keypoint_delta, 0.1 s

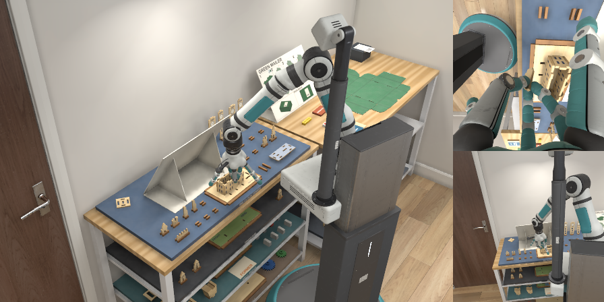R 25 1313 1651, 6 100 8, 3 -8 100, 3, tips 0 -9 146, 100 -32 140, 6 7 147, -6 7 147, -100 -32 140. Base. Camera 1461, -1 58 81, 100 1 0

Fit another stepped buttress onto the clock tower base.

R522498521495500502500501492t500514491i500500500m492488491r508490493l499499500
